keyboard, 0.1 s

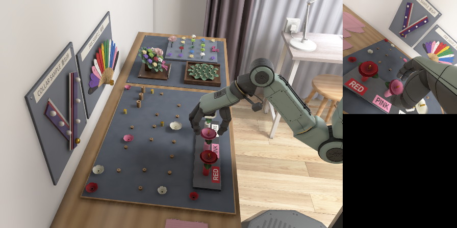R 153 685 766, -2 100 0, -100 -2 9, 56, tips 19 19 149, 31 93 150, 9 93 150, -14 49 75. Base. Camera 809, 2 63 78, 100 -4 0

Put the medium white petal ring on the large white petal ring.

-
